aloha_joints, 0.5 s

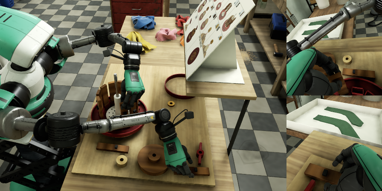R joints 118 18 -122 58 67 -76 144, 768 -240 38, 54 2 -84, 4 -100 0, 26, tips 15 19 124, 16 75 125, 6 44 74, -10 40 66, -22 39 60. L joints 112 27 -77 87 114 -66 6, 503 -75 177, -29 -20 -93, -47 88 -4, 7, tips 16 -34 124, 24 -57 125, 7 -56 125, -10 -42 56, -22 -42 51. Torso joints 153. Base. Camera 652 -749 826, -8 75 -66, 99 10 -1
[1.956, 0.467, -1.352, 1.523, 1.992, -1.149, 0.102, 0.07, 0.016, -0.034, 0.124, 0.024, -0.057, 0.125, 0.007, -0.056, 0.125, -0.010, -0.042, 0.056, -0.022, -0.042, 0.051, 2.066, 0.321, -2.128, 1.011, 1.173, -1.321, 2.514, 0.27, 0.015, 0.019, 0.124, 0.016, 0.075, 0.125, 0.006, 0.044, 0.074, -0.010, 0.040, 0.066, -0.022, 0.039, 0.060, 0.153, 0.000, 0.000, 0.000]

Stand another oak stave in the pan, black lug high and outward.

[1.933, 0.475, -1.359, 1.540, 1.976, -1.131, 0.099, 0.00, 0.017, -0.049, 0.119, 0.023, -0.049, 0.122, 0.006, -0.049, 0.122, -0.011, -0.042, 0.056, -0.021, -0.041, 0.051, 2.053, 0.320, -2.129, 1.009, 1.165, -1.315, 2.522, 0.26, 0.015, 0.019, 0.124, 0.016, 0.075, 0.125, 0.006, 0.043, 0.074, -0.010, 0.040, 0.066, -0.022, 0.039, 0.060, 0.153, 0.000, 0.000, 0.000]
